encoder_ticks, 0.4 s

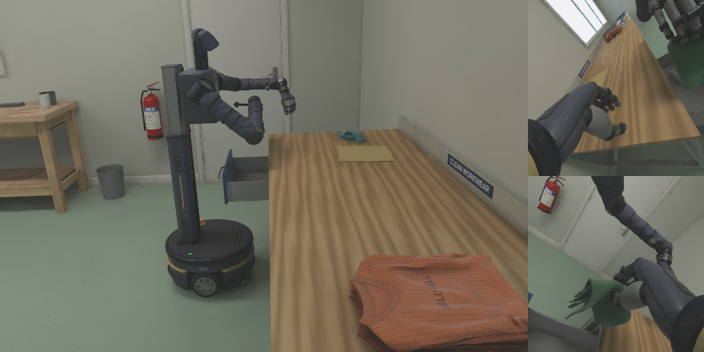R joints 50 11 -74 118 52 -48 4, 294 205 942, -2 46 -89, -2 89 46, 6, tips 16 42 121, 21 63 125, 4 62 125, -13 58 122, -28 59 109. L joints 43 73 -44 91 126 -69 -71, 491 337 939, 7 -26 -96, -26 93 -27, 34, tips 15 -23 124, 21 -71 125, 4 -71 125, -13 -72 122, -27 -74 109. Torso joints 665. Base. Camera 479 -2319 1490, -5 94 -34, 100 4 -4
2613,2172,1206,3396,2644,1501,2097,6,16,42,121,21,63,125,4,62,125,-13,58,122,-28,59,109,2543,2876,1553,3080,3486,1265,1243,34,15,-23,124,21,-71,125,4,-71,125,-13,-72,122,-27,-74,109,665,0,0,2048

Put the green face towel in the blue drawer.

2545,2184,1155,3388,2571,1536,2084,0,17,51,117,20,54,122,4,57,123,-12,58,121,-28,59,109,2543,2876,1553,3081,3485,1265,1243,34,15,-22,124,21,-71,125,4,-71,125,-13,-72,122,-27,-74,109,665,0,0,2048
